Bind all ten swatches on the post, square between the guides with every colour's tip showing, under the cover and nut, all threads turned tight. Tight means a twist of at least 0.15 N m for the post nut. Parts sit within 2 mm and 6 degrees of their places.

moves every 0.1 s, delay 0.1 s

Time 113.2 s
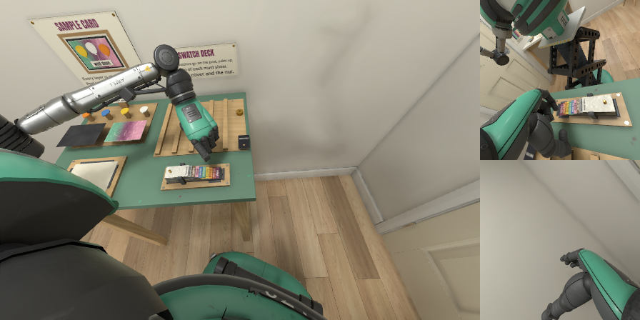C555 R570497319452504587587489549096t515488623i521606624m504606625r487607622l472604602e608567230 L467595325498600498440500580024t516481607i516426608m506456574r490460566l479461559e393549296 E523547

L532501520502464499500
L533502521502464499500
L535504522502464499500
L536507523502465498500
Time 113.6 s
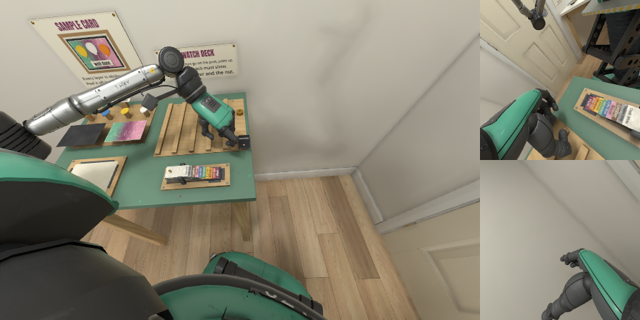C555 R570497319452504587587489549096t515488623i521606624m504606625r487607622l472604602e608567230 L482596334498600498406499535024t516481607i516426608m506456574r490460566l479461559e396551297 E523547

L532513520502472498500
L526518516502479499500
L516519510501488500500
L507516504
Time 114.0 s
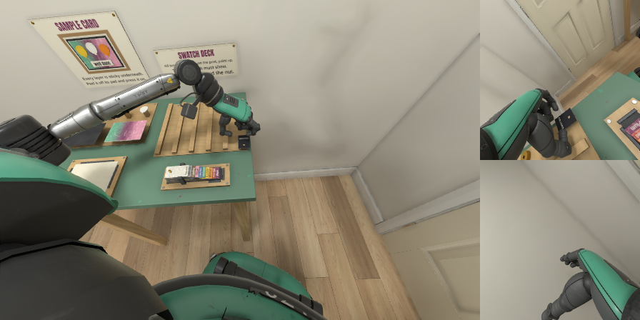C555 R570497319452504587587489549096t515488623i521606624m504606625r487607622l472604602e608567230 L494602342500600499400500499024t516481607i516426608m506456574r490460566l479461559e400556300 E523547

L501510501
L499504500
hold
hold
